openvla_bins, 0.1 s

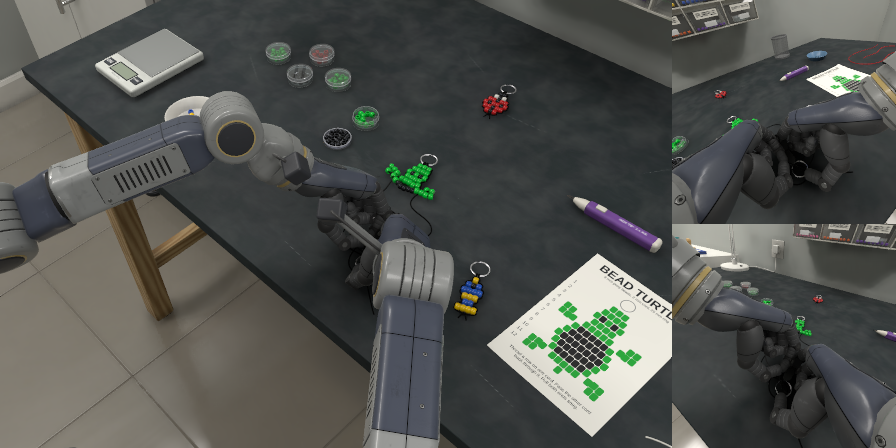R 36 52 900, -40 40 83, 51 -66 56, 11, tips 18 28 107, 17 64 109, 6 45 65, -10 43 58, -22 41 52. L 37 29 903, 25 87 43, -87 40 -30, 0, tips 17 -41 107, 19 -50 108, 7 -45 63, -10 -43 56, -22 -42 51. Camera 711, -4 -66 -75

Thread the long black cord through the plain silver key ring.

128 128 128 128 128 128 0 128 128 128 128 128 128 128 128 128 128 128 128 128 128 128 128 128 128 128 128 128 3 128 133 129 127 123 129 127 126 130 128 128 132 127 127 129
